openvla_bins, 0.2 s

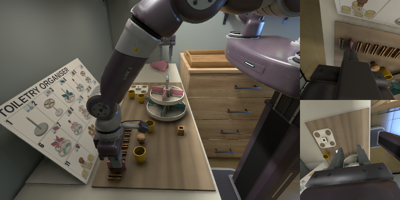R 87 -234 835, 2 85 52, 100 0 -5, 42. L -101 193 461, 2 85 53, 4 -53 85, 3. Base. Camera 449, -2 -85 -52

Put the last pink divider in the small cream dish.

128 128 128 128 128 128 113 130 111 120 128 124 125 0 128 128 128
